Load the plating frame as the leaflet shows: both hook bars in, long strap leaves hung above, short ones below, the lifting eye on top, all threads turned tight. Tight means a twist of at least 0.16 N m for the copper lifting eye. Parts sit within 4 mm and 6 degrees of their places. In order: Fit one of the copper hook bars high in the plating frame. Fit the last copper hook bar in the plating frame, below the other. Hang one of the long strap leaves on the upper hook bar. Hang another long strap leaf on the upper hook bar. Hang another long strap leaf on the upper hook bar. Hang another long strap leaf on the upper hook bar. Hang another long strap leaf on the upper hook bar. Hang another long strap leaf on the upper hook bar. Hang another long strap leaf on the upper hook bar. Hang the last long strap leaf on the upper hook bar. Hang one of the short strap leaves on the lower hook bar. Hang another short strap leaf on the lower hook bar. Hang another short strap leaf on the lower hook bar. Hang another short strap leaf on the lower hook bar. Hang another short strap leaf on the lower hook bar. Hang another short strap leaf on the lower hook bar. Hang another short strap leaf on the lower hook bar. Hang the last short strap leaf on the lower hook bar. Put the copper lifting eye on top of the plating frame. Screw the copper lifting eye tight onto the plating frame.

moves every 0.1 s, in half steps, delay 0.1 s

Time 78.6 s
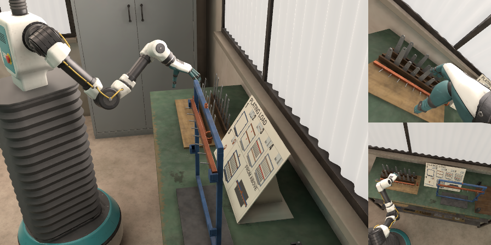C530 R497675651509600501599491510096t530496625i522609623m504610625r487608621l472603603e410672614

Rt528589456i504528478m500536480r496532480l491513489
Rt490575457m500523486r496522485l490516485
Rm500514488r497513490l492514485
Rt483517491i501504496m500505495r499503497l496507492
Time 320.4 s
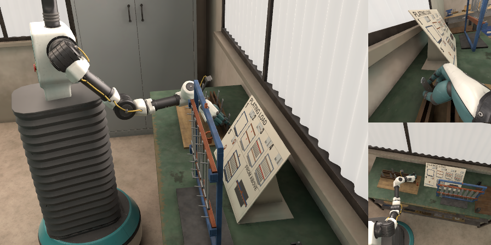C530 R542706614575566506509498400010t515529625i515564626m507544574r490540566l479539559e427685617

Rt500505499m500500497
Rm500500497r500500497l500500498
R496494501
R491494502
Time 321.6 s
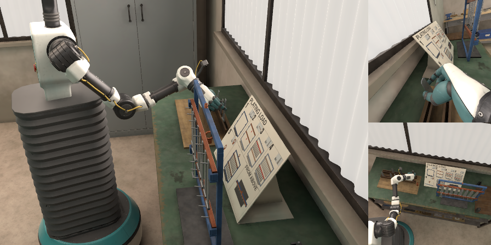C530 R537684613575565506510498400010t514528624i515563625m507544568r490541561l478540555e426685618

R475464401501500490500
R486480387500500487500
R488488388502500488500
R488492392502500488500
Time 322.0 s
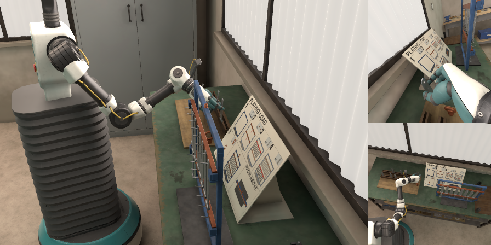C530 R533678594580560507510498400010t514528624i515563625m507544568r490541561l478540555e424689605

R490490409501500490500
R490492434500500492500
R493494462
hold
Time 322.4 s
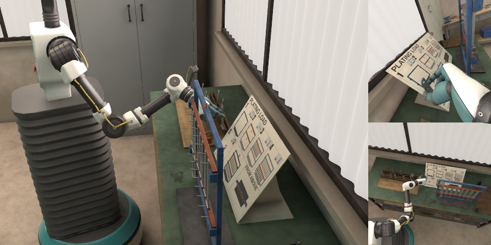C530 R532677577583555508510499401010t514528624i515563625m507544568r490541561l478540555e421690585

Rt502505499i500496499
R498496501
hold
hold
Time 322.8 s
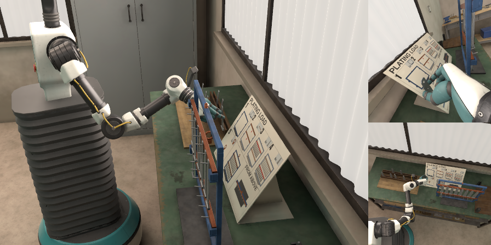C530 R531677576583555507510499400010t515528625i515563625m507544568r490541561l478540555e420690582

hold
hold
B493500500
B480500500
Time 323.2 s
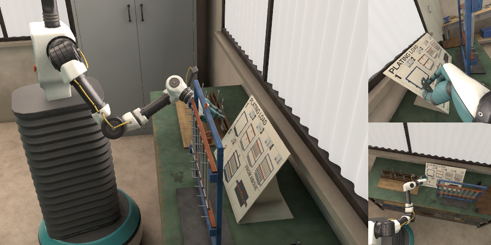C530 R531677576583555507510499400010t516528625i515563625m507544568r490541561l478540555e420690582

B466499500
B455499500
B446499500
B439499500
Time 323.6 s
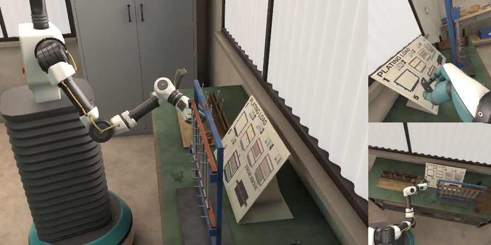C530 R517677570583555507510499400010t516528625i515563625m507544568r490541561l478540555e408690576

B436498500
Rt500505499 B438498500
B443499500
B450499500
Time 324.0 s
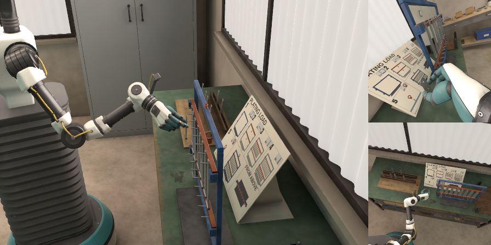C530 R492677559584555507510499400010t515528625i515563625m507544568r490541561l478540555e384690566

B462499500
B474499500
B488500500
hold
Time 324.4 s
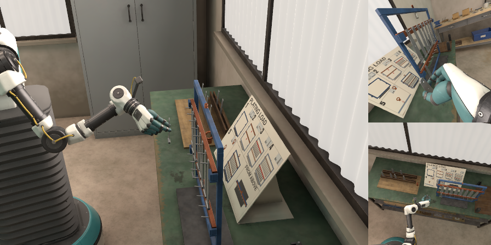C530 R479676553584554508510499400010t515528625i515563625m507544568r490541561l478540555e369690560

hold
hold
hold
hold
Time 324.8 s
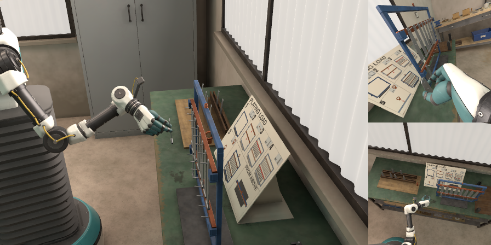C530 R480677554583555507510499400010t515528625i515563625m507544568r490541561l478540555e368690560

R500500479
R508510459
R516520432
R518522418
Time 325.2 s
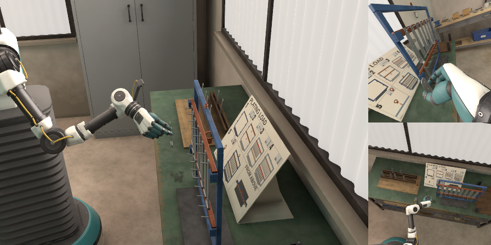C530 R480679549583555507510498400010t515528625i515563625m507544568r490541561l478540555e368689556

R519524408
R519524408
R519524408
R519524410501502498500
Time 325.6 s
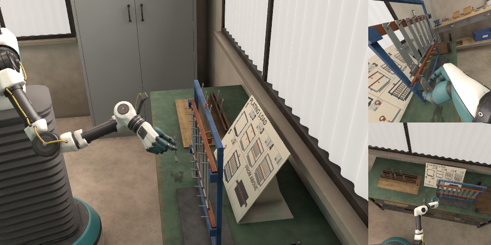C530 R485685531583555508510499401010t515528625i515563625m507544568r490541561l478540555e367683541

R519524408
R522524413
R527520437
R533514466t500506498
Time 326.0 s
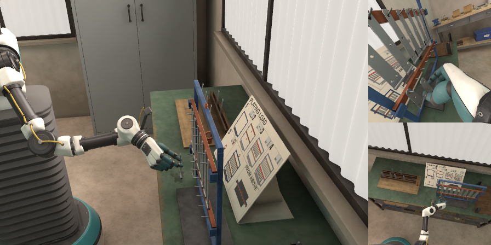C530 R490690513584554507509499400010t515528625i515563625m507544568r490541561l478540555e367678533

R526506491
R514500502
Rt500504499i501495499
hold
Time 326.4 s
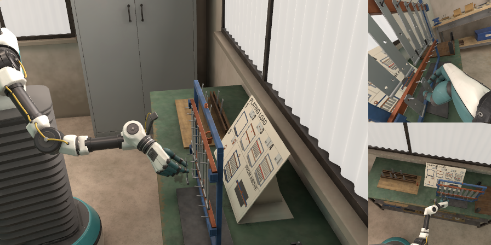C530 R495692511584554507509499400010t515529624i515564626m507544568r490541561l478540555e372677536

R496496499
hold
hold
hold
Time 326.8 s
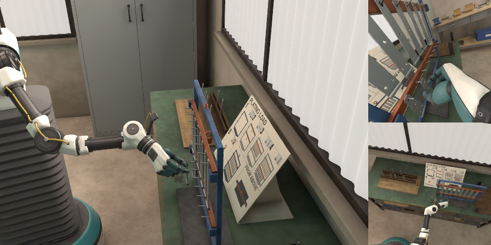C530 R495692510584554507509499400010t514529624i515564626m507544568r490541561l478540555e372677537

hold
R503494503
R510494503
R513496504
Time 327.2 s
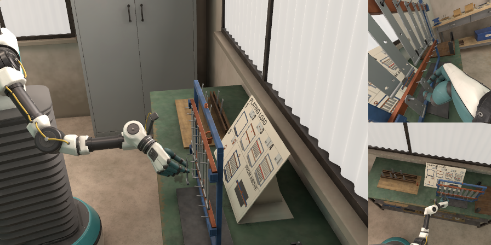C530 R495692511584554507509499400010t514529624i515564626m507544568r490541561l478540555e372677537

R511498503
R511500503
R510498503
R506498502
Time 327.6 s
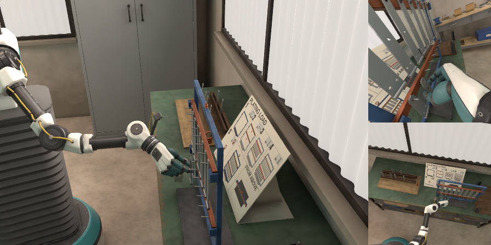C530 R498693511584554507509499400010t514529624i515564626m507544568r490541561l478540555e376676540

hold
hold
hold
R508498502
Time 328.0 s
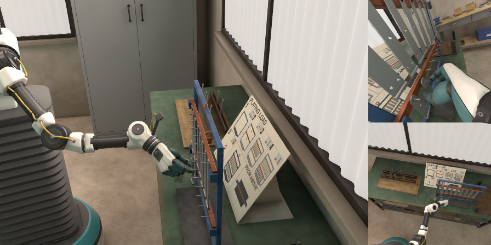C530 R499693511584554507509499400010t514529624i515564626m507544568r490541561l478540555e377676541

R516502503
R513500504
R503498503
R498494501
